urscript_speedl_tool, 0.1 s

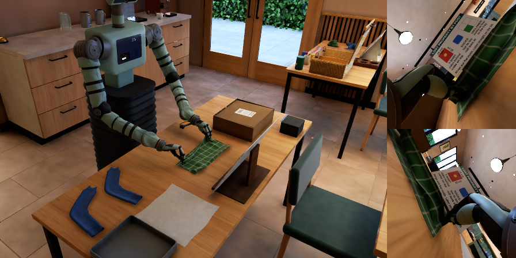R -37 934 1292, 51 79 -34, 83 -56 -6, 0, tips 11 45 102, 17 33 102, 2 46 109. L 112 934 1528, 51 79 -34, -54 61 58, 0, tips 13 -37 104, 18 -42 105, 4 -35 104. Base. Camera 968, 1 50 87, 100 -2 0

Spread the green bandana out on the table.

speedl(in_tool([-0.004, 0.002, -0.006, 0.00, 0.00, 0.00]), a=5) # right
rq_move(255) # right
set_thumb([0.000, 0.000, 0.000]) # right
set_index([0.000, 0.000, 0.000]) # right
set_middle([0.000, 0.000, 0.000]) # right
speedl(in_tool([0.000, 0.000, 0.000, 0.00, 0.00, 0.00]), a=5) # left
rq_move(255) # left
set_thumb([0.000, 0.000, 0.000]) # left
set_index([0.000, 0.000, 0.000]) # left
set_middle([0.000, 0.000, 0.000]) # left
set_base([0.000, 0.000, 0.00])
